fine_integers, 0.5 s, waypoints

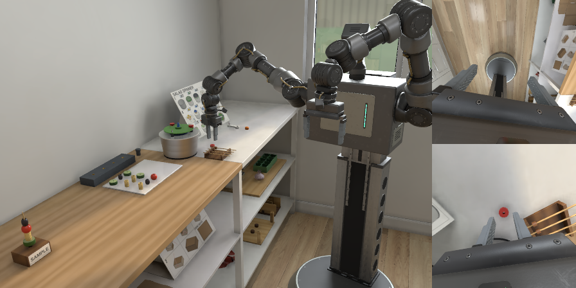R 131 -721 55, 0 0 -100, 8 100 0, 39. L 453 56 300, 0 0 -100, 0 -100 0, 110. Base. Camera 1613 592 743, -71 -62 -34, -64 76 -4
13051,-72097,5484,1194,31367,51,3875,45318,5618,29986,-31414,-15,12,11000,0,0,0

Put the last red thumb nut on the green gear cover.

13202,-72231,2556,-1788,31346,52,3875,45309,5619,29985,-31416,-14,7,11000,-3,0,1
